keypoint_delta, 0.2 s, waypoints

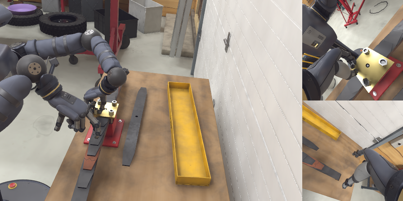R -169 572 715, 0 100 0, 100 0 -10, 96, tips 15 -12 123, 23 106 124, 6 106 125, -10 40 66, -21 39 60. L -170 747 1081, 0 100 0, 91 0 -42, 19, tips 15 -29 124, 24 -63 125, 6 -63 126, -10 -40 67, -22 -39 60. Base. Camera 892, 5 53 85, 100 -8 0

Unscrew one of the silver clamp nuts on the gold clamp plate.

R500500501t500500500i500500500m500500500r500499501l501500500 L500501500493499502506499496t500496500i500505500m500502500r500500500l500500500 B500500500
